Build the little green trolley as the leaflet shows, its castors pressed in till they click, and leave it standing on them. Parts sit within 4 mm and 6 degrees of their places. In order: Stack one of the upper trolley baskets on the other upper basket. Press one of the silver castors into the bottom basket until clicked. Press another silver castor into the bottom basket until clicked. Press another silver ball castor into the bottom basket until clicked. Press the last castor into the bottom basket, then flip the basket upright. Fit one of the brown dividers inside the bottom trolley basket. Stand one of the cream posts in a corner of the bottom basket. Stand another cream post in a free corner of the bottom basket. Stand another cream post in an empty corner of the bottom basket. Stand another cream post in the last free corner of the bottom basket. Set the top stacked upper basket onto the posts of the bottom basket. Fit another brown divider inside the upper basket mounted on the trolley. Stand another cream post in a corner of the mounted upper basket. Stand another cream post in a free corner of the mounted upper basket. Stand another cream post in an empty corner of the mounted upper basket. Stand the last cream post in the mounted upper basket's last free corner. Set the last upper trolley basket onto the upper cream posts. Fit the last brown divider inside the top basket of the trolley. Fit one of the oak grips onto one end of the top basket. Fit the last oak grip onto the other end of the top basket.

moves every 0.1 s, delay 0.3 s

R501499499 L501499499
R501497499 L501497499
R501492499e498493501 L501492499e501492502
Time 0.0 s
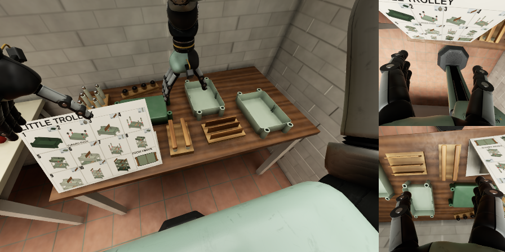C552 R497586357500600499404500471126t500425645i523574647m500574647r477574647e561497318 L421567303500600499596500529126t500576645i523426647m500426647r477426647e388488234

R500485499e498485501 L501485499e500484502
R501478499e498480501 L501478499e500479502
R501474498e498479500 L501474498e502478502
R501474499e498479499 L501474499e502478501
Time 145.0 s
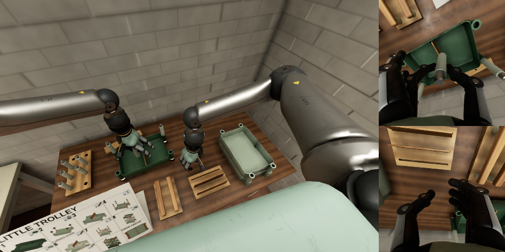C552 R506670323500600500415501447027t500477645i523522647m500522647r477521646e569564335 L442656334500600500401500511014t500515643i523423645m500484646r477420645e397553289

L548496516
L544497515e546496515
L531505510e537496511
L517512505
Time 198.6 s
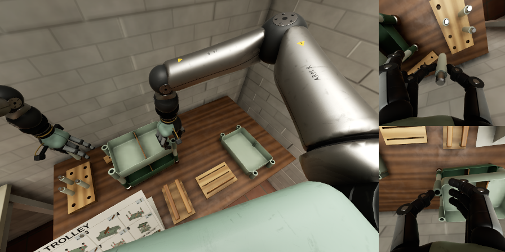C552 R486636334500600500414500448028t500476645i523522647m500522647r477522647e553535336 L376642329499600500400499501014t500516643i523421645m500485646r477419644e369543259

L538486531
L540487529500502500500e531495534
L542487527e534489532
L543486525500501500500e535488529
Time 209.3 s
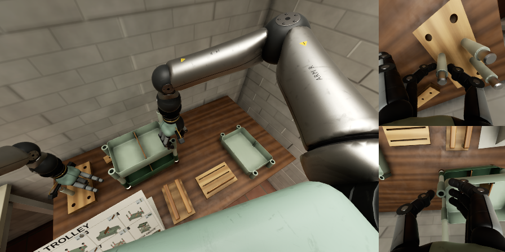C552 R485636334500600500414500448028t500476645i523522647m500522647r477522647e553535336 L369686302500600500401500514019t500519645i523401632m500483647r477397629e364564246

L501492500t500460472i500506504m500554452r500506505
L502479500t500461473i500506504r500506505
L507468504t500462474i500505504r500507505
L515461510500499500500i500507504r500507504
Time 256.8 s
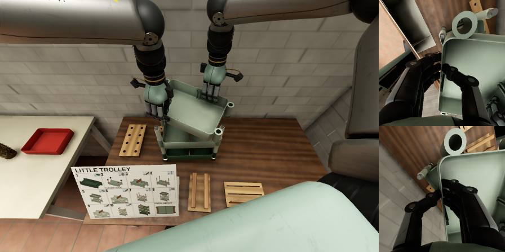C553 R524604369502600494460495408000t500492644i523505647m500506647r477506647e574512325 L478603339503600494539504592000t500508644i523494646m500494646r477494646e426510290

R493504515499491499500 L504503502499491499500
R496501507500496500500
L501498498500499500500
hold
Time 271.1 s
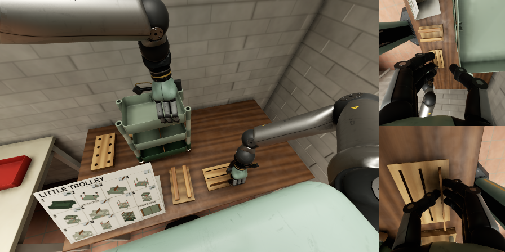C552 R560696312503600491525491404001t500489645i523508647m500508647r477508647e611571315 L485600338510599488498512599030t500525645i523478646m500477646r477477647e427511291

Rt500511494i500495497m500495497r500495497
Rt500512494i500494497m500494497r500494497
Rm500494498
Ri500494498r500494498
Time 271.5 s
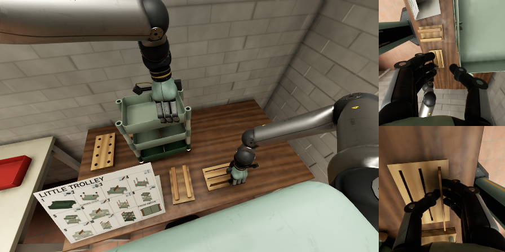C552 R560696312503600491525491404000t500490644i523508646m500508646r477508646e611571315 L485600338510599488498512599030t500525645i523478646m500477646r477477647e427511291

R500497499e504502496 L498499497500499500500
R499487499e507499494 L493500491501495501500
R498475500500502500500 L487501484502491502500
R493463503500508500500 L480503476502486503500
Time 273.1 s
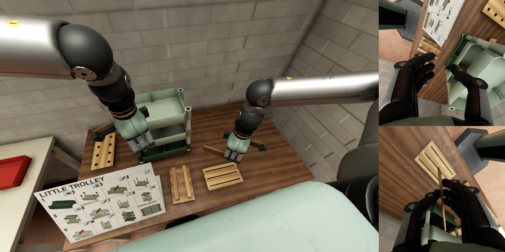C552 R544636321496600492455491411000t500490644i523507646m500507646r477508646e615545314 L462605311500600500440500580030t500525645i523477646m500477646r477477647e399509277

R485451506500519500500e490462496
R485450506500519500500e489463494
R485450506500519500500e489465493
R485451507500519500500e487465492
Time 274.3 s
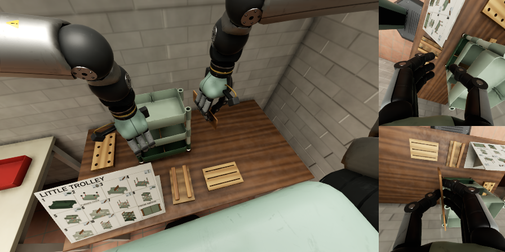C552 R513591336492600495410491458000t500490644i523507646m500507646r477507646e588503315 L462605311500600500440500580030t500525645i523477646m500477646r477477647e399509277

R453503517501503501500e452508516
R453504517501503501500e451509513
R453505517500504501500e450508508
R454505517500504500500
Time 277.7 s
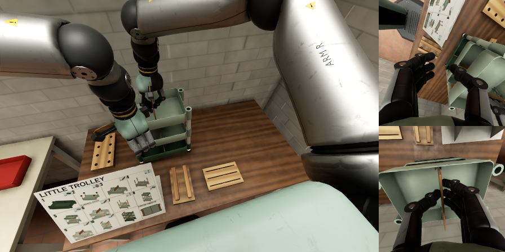C552 R464607356490599496405489471000t500491644i523507646m500507646r477507646e538516327 L462604310500600500440500580030t500525645i523477646m500477646r477477647e400509277

R500514499
R501507499
hold
hold
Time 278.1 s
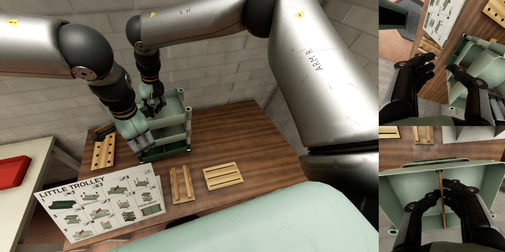C552 R464614356490599496405489471000t500491644i523507646m500507646r477507646e537520328 L462604310500600500440500580030t500525645i523477646m500477646r477477647e399509277

hold
hold
hold
hold
hold
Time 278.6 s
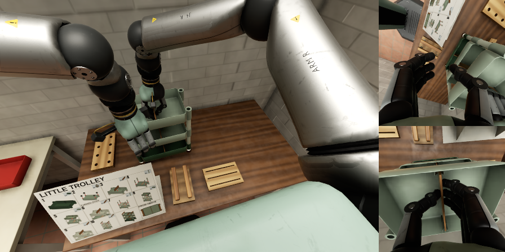C552 R464616356490599496405489471000t500491644i523507646m500507646r477507646e537520328 L462604310500600500440500580030t500525645i523477646m500477646r477477647e400509277

R501498499t500505498i500497499m500496499r500497499 L492499496
R501497499t500499500i500499500m500499500r500499500 L482499493
Ri500501500m500501500r500501500 L474499491
L470500490e480497480
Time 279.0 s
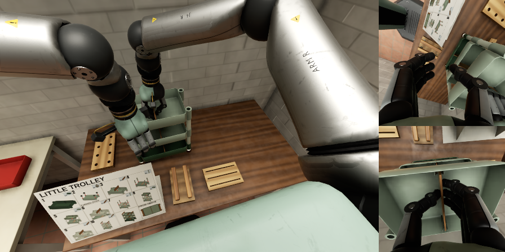C552 R464615356490599496405489471000t500490644i523508646m500508647r477508647e537520328 L460604310500600500440500580030t500525645i523477646m500477646r477477647e398509276

R500499498t500500499i500502500m500501500r500501500 L473499491e485491479
Rt500499500m500502500r500502500 L480499493e489494484
Rt500495500i500505500m500505500r500505500 L490499495
R501497499t500490500i500509500m500509500r500509500
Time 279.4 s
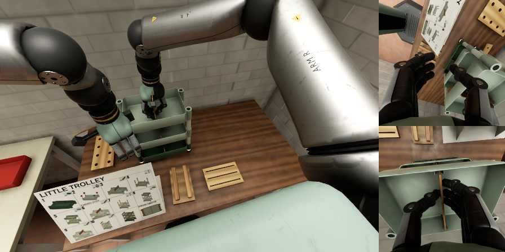C552 R464615356490599496405489471003t500488645i523509647m500509647r477509647e538520328 L448604306501600500440500580030t500525645i523477646m500477646r477477647e390508268

R501488499t500488500i500511500m500511500r500511500
R503477498t500488500i500512500m500512500r500512500
R506465493t500490500i500510500m500510500r500510500
R510462485t500494500i500507500m500507500
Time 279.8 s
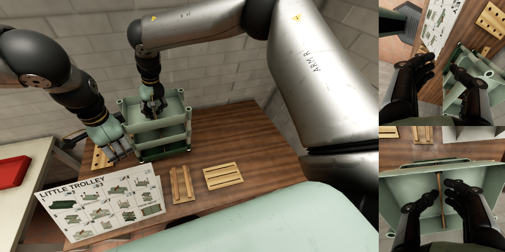C552 R464612356490599496405489471022t500479645i523518647m500518647r477518647e537518328 L446604306500600500440500580030t500525645i523477646m500477646r477477647e388507265

R518475473500501499500
R525493463500502499500e528491499
R527510461500502499500e529499502
R527519462e526506505
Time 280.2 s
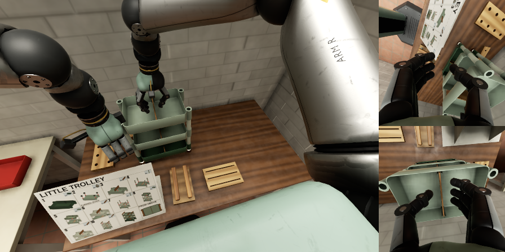C552 R468600350490599496405490472037t500472645i523526647m500526647r477526647e545511326 L446604306500600500440500580030t500525645i523477646m500477646r477477647e388507265

R526523462500502500500e523510506
R525524461500502500500
R525524461500502499500
R525524462
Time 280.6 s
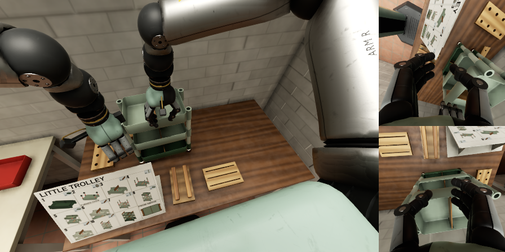C552 R479607333491600497404491474038t500471645i523527647m500527647r477527647e557511327 L446604306500600500440500580030t500525645i523477646m500477646r477477647e388507265

R524527464500501499500e509512505
R523530465500502500500e504514505
R521533467500502500500
R520536470
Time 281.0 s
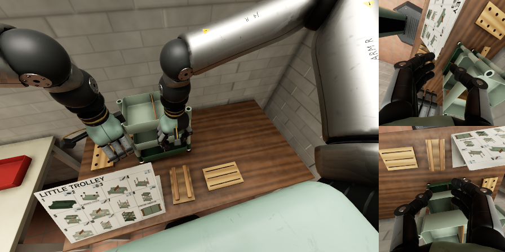C552 R491620315492600498403492477038t500471645i523527647m500527647r477527647e563517330 L446604306500600500440500580030t500525645i523477646m500477646r477477647e388507265

R517540473500501499500
R514542477
R512544481500501500500e489533509
R509545485e489536507
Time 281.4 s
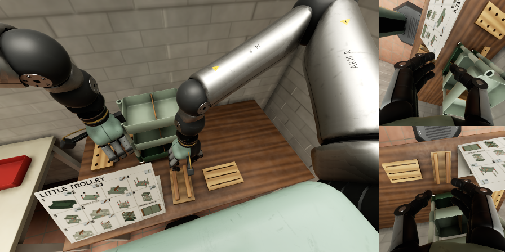C552 R498634304493600498403493479038t500471645i523527647m500527647r477527647e561527334 L446604306500600500440500580030t500525645i523477646m500477646r477477647e388507265

R507547489e491539506
R505549491e492541504
R502546496
R501544497
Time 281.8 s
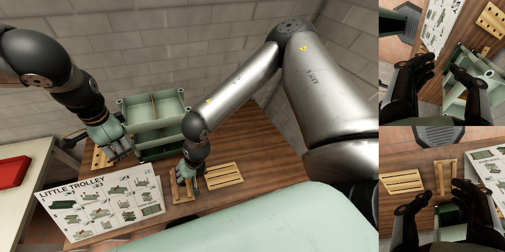C552 R503655298493600498402493480038t500471645i523527647m500527647r477527647e556543337 L446604306500600500440500580030t500525645i523477646m500477646r477477647e388507265

R501535499e504534499
R501525499e510531497
R501514499
hold
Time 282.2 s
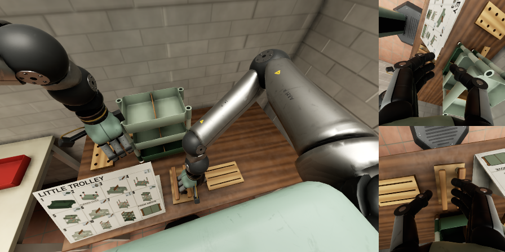C552 R504673297494600498402493479038t500471645i523527647m500527647r477527647e555558337 L446603306500600500440500580030t500525645i523477646m500477646r477477647e388507265

hold
R500499500500501500500
hold
R500500499t500501500i500498500m500498500r500498500
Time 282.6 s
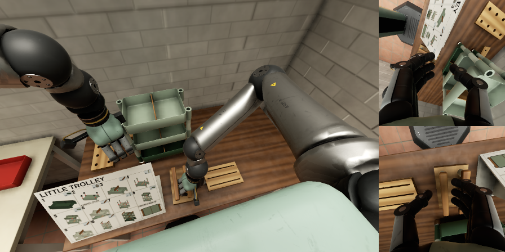C552 R504678296493600499402493479038t500471645i523527647m500527647r477527647e557564336 L446604306500600500440500580030t500525645i523477646m500477646r477477647e388507265

R497507500t500502500i500499500
R495515501t500506499i500497499m500496499r500496499
R495521501500500501500t500501500i500499500m500499500r500499500
R495524500e501523495
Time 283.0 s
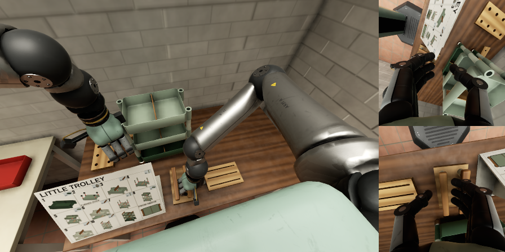C552 R503679297494600498402493480036t500472645i523526647m500526647r477525647e556565336 L446604306500600500440500580030t500525645i523477646m500477646r477477647e388507265

R497520500r500501500e505525494
R499515499e505519495
R500507500 L501499499
R500502499
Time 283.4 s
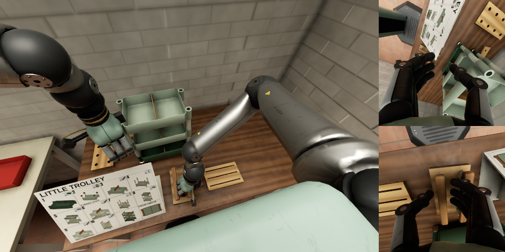C552 R501689297493600498402493480033t500474645i523525647m500525647r477524647e557574334 L446604306500600500440500580030t500525645i523477646m500477646r477477647e388507265

hold
hold
Rt500501500i500498500m500498500r500499500
R500500500t500504500i500495500m500495500r500495500
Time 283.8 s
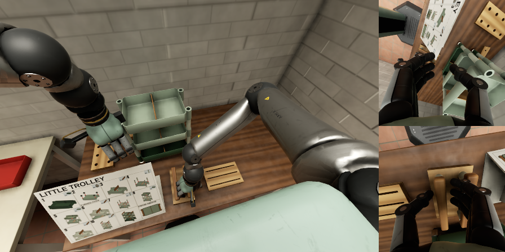C552 R501691297493600498402493480034t500473645i523525647m500525647r477525646e557577334 L446604306500600500440500580030t500525645i523477646m500477646r477477647e388507265

Rm500495500
R501500499t500504500i500495500m500495500r500495500
Rt500504500i500495500m500495500r500495500
Rt500504500i500495500m500495500r500495500
Rt500504500i500495500m500495500r500495500
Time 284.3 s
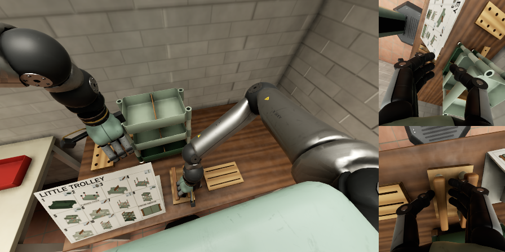C552 R501691297493600498402493480024t500477645i523520647m500519647r477519646e557577334 L446604306500600500440500580030t500525645i523477646m500477646r477477647e388507265

Rt500499500i500495500m500495500r500495500
Rt500501500i500499500m500499500r500499500
Rt500518493i500492497m500492496r500492497
Rt500534482i500485493m500484492r500484493
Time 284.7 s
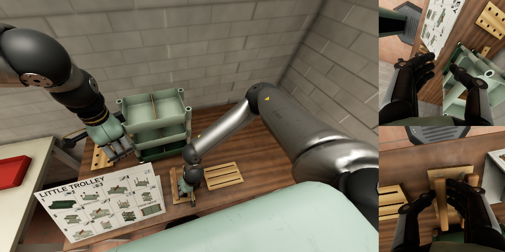C552 R501691297493600498402493480019t500478645i523515647m500515647r477515647e557577334 L446604306500600500440500580030t500525645i523477646m500477646r477477647e388507265

R500498499t500542472i500478489m500477489r500477489
R501487499t500540473i500478489m500477489
R503474501i500477489m500476489r500476489
R510465507t500539474
R519461514
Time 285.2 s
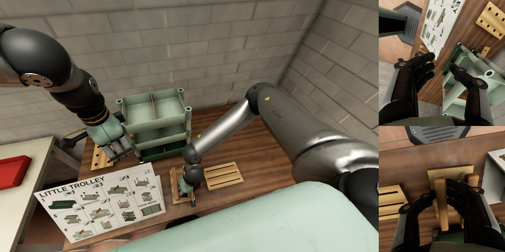C552 R501689297493600498402493480015t500482644i523514646m500515646r477515646e557575334 L446604306500600500440500580030t500525645i523477646m500477646r477477647e388507265

R527464520500499500500e536464502
R532468525
R534470526500499500500
R535470527501499499500
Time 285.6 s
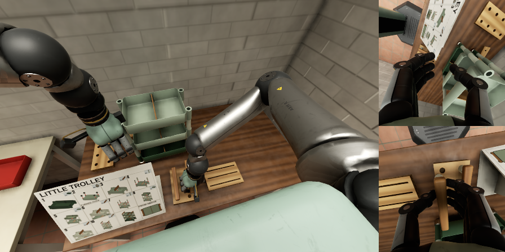C552 R509673303493600498402492480015t500482644i523514646m500515646r477515646e569562336 L446604306500600500440500580030t500525645i523477646m500477646r477477647e388507265

R534471526501499499500
R534470527
R533470526500499500500e539478478
R532468528e537478476
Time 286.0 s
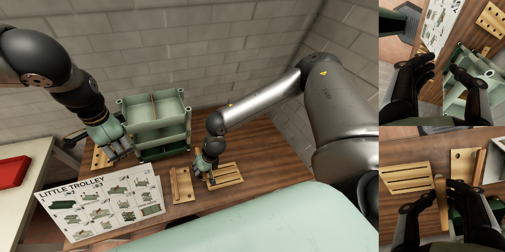C552 R522662314493600498403493478015t500482644i523514646m500515646r477515646e590550331 L446604306500600500440500580030t500525645i523477646m500477646r477477647e388507265

R528467528500499499500
R522464529501498499500
R513460531
R503459530500499499500
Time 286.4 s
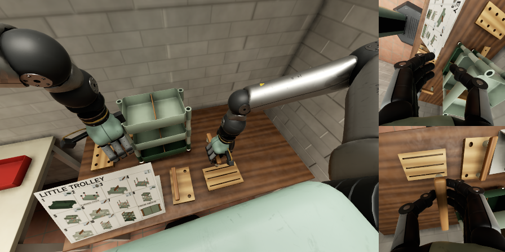C552 R536649326492600498403492478015t500482644i523514646m500515646r477515646e607541320 L446604306500600500440500580030t500525645i523477646m500477646r477477647e388507265

R492459528500499499500e489477504
R482459526
R473461522500499499500
R467464519
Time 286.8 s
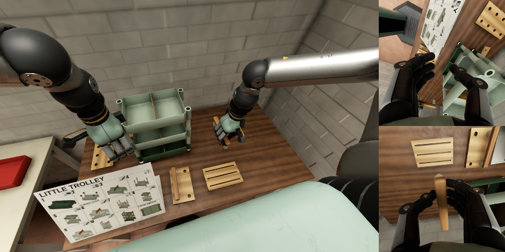C552 R540631340492600498403492475015t500482644i523514646m500515646r477515646e609533317 L446604306500600500440500580030t500525645i523477646m500477646r477477647e388507265

R462466516501499500500e463477514
R459468514501499500500e459470510
R458469514e456471508
R459469513500499500500e457479507
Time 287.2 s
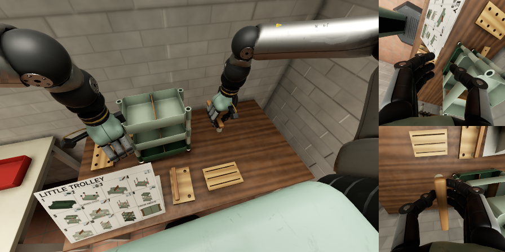C552 R528615350493600497404493474015t500482644i523514646m500515646r477515646e596523323 L446604306500600500440500580030t500525645i523477646m500477646r477477647e388507265

R458469513e456478504
R460471513t500539475r500475488e455476499
R461471513501499500500e455480498
R464474512e457488499
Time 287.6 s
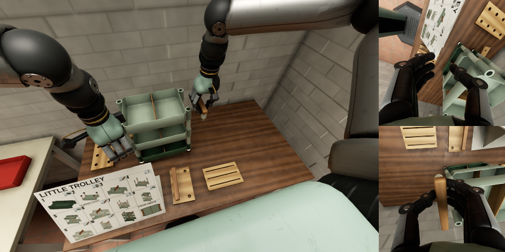C552 R507600357493600497404493473015t500482644i523514646m500515646r477515646e577512325 L446604306500600500440500580030t500525645i523477646m500477646r477477647e388507265

R473489509e468497501
R483504505
R493506502500499501500
hold
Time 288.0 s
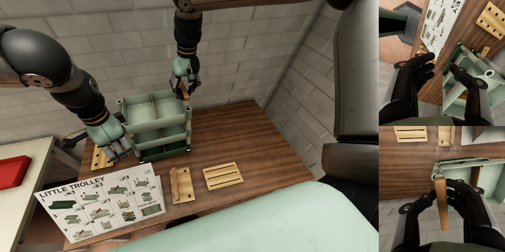C552 R493590362493600498404493472015t500482644i523514646m500515646r477515646e560506324 L446604306500600500440500580030t500525645i523477646m500477646r477477647e388507265

R502499499
hold
R502499499
R511501500501500501500
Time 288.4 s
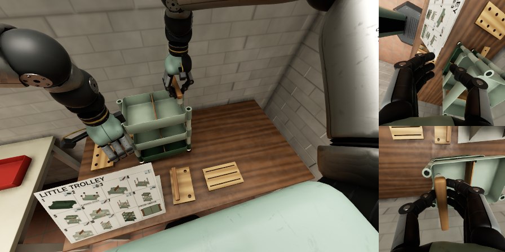C552 R490593363493600497405492471015t500482644i523514646m500515646r477515646e558507324 L446604306500600500440500580030t500525645i523477646m500477646r477477647e388507265

R520504500500501502500
R523508500500501503500
R518511500500500503500
R510512500
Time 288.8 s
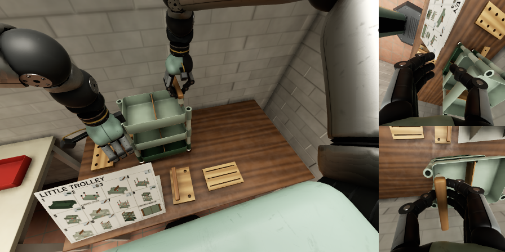C552 R494594364491600498405491472015t500482644i523514646m500515646r477515646e564508325 L446604306500600500440500580030t500525645i523477646m500477646r477477647e389507265

R502510499
R499506499
hold
hold
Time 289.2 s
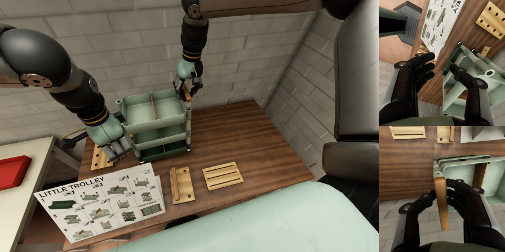C552 R499598364488599497405488472015t500482644i523514646m500515646r477515646e569511326 L446604306500600500440500580030t500525645i523477646m500477646r477477647e388507265

hold
R501501498
R500504498
R500506499
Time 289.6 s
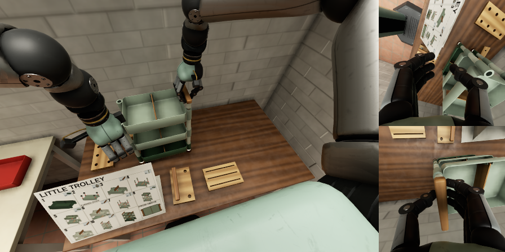C552 R499599364489599497405489472015t500482644i523514646m500515646r477515646e570511326 L446604306500600500440500580030t500525645i523477646m500477646r477477647e388507265

R500505499
R500503499
R500502498
hold
